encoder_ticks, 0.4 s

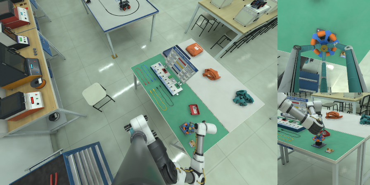R joints 34 40 -48 115 53 -104 154, 492 -209 108, -1 0 -100, -18 -98 0, 21, tips 0 -16 198, 15 9 199, -14 8 199. Torso joints 485. Base. Camera 2 40 1185, 16 33 -93, 89 -46 0
2439,2508,1504,3355,2657,860,3805,21,0,-16,198,15,9,199,-14,8,199,485,0,0,2048

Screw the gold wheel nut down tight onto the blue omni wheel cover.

2428,2497,1520,3352,2644,848,3894,6,0,-1,193,-9,-4,189,8,-2,190,485,0,0,2048
